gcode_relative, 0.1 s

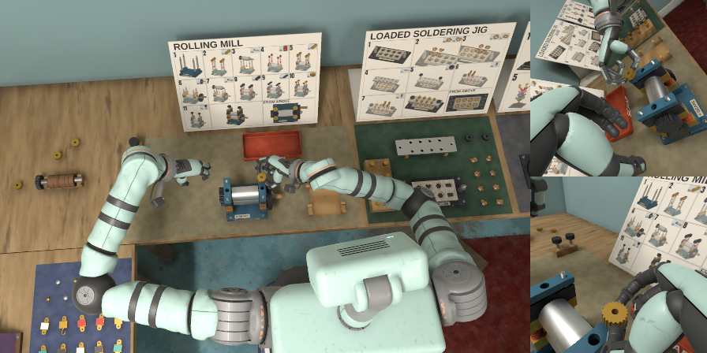R 426 152 138, -24 60 -77, 93 37 -1, 10, tips 10 24 89, 16 55 94, 5 37 53. L 414 323 213, 0 -1 -100, -34 94 -1, 34, tips 13 -16 105, 18 -63 105, 3 -63 106. Base. Camera 16 182 1364, 32 -3 -95, -9 -100 1

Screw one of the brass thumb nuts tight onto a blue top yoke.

T1 G91 G1 X0.0 Y0.5 Z-0.1 A0.0 B0.0 C0.0 S13.0
T1 M100 (thumb) -1.4 -2.2 0.2
T1 M100 (index) -0.7 1.8 -0.6
T2 G91 G1 X0.1 Y0.4 Z-0.2 A0.0 B0.0 C0.0 S34.7
